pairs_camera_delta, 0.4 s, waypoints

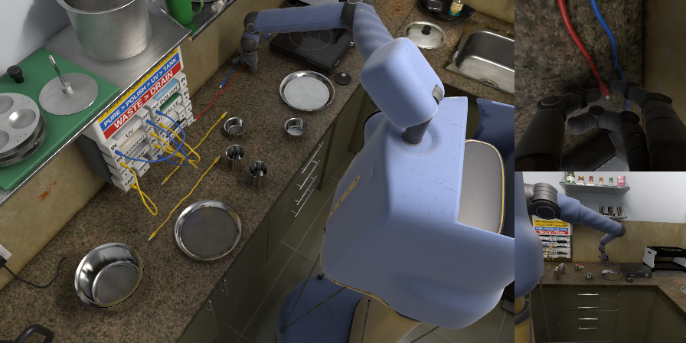R -44 -521 2131, -4 11 99, -49 -87 7, 0, tips 0 -9 168, 15 28 178, -15 -25 119. Base. Camera 1502, 0 -55 -83

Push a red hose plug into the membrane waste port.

position x=+0 y=+0 z=+1 thumb thumb_x=+0 thumb_y=+1 thumb_z=-3 index index_x=+0 index_y=-28 index_z=-6 middle middle_x=+0 middle_y=+0 middle_z=+0 | base forward=+0 left=+0 turn_left=+0.0
